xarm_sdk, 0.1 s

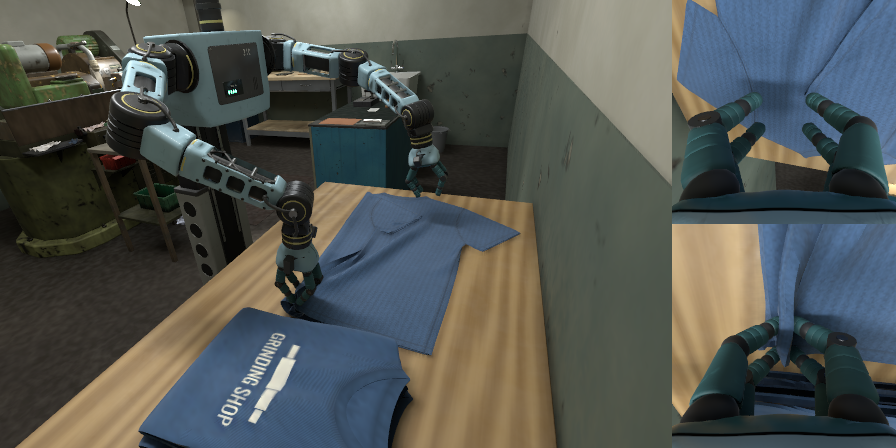R 478 -337 40, -10 0 -100, 98 16 -10, 1, tips 19 -5 132, 19 12 132, -19 10 133, -19 -7 132. L 635 145 110, 20 1 -98, -98 -6 -20, 42, tips 19 29 131, 19 -29 131, -19 -29 131, -19 29 131. Base. Camera 858 -833 536, -43 77 -47, 89 46 -6
right.set_servo_cartesian([478.1, -337.4, 40.1, -174.5, -0.7, 99.0])
right.set_gripper_position(4)
right.move_thumb(18.5, -5.0, 131.8)
right.move_index(18.6, 11.8, 132.3)
right.move_middle(-18.6, 9.7, 132.6)
right.move_ring(-18.6, -7.4, 132.1)
left.set_servo_cartesian([634.5, 144.6, 110.1, -168.6, -0.2, -86.4])
left.set_gripper_position(321)
left.move_thumb(18.7, 29.1, 130.8)
left.move_index(18.6, -29.3, 131.0)
left.move_middle(-18.6, -29.1, 131.3)
left.move_ring(-18.6, 29.1, 131.0)
base.move(0.0, 0.0, 0.0)

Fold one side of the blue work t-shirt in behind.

right.set_servo_cartesian([474.6, -338.2, 31.7, -174.4, -0.7, 98.9])
right.set_gripper_position(0)
right.move_thumb(18.6, 19.6, 116.9)
right.move_index(18.6, -25.0, 108.5)
right.move_middle(-18.6, -26.6, 108.2)
right.move_ring(-18.6, 26.7, 108.2)
left.set_servo_cartesian([634.4, 144.4, 110.1, -168.6, -0.2, -86.4])
left.set_gripper_position(319)
left.move_thumb(18.7, 28.9, 130.8)
left.move_index(18.6, -29.6, 130.8)
left.move_middle(-18.6, -29.6, 131.1)
left.move_ring(-18.6, 30.0, 131.2)
